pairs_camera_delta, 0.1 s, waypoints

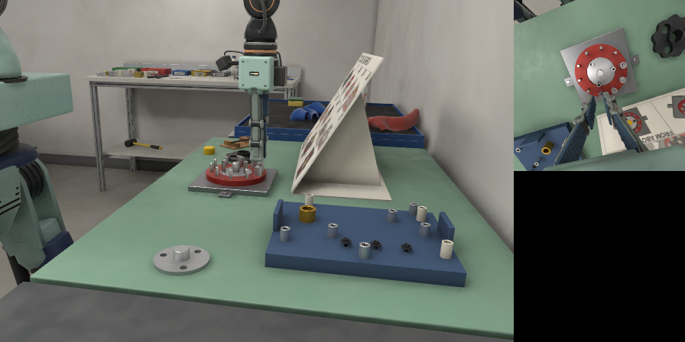R 3 -44 869, -2 96 28, 23 -27 93, 20. Base. Camera 1137, 2 -96 -29

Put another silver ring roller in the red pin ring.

position x=+11 y=+13 z=-84 rotation rx=+0.0 ry=+0.0 rz=+0.3 grip=+2 | base forward=+0 left=+0 turn_left=+0.0
